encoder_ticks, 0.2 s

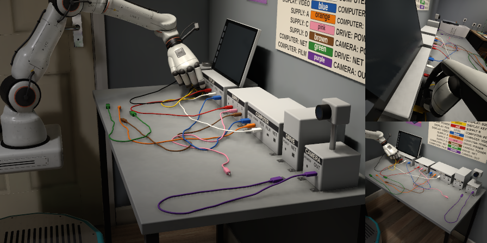R joints -18 26 86 -67 82 114, 729 50 829, 40 1 -92, -8 -100 -5, 0, tips 23 55 153, 27 79 157, 9 65 88, -14 61 79, -31 60 72. Torso joints 290. Base. Camera 189 -1816 1327, 23 92 -31, 97 -24 -1
1844,2342,3022,1285,2983,3340,0,23,55,153,27,79,157,9,65,88,-14,61,79,-31,60,72,290,0,0,2048

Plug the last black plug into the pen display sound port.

1845,2350,3010,1284,2983,3334,0,27,72,144,30,58,144,9,65,88,-14,61,79,-31,60,72,290,0,0,2048
